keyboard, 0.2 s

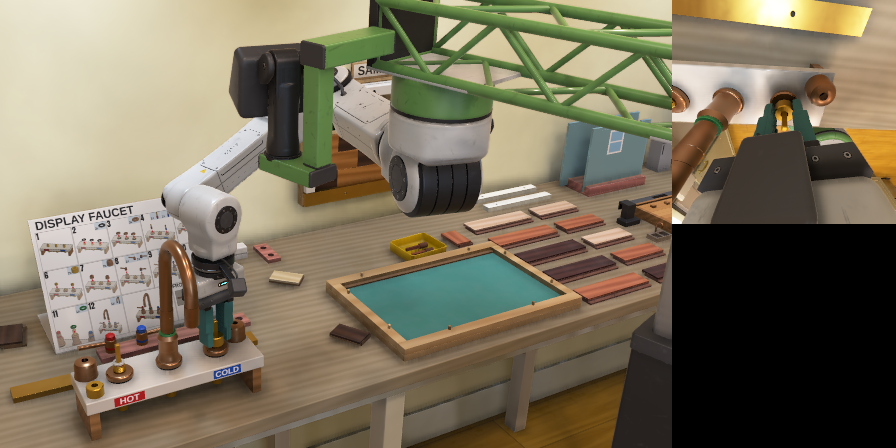R -180 770 1235, 0 100 0, 73 0 69, 26. Base. Camera 1670, 1 41 91, 100 -3 0

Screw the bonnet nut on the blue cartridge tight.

> d1 s1 e12 x26
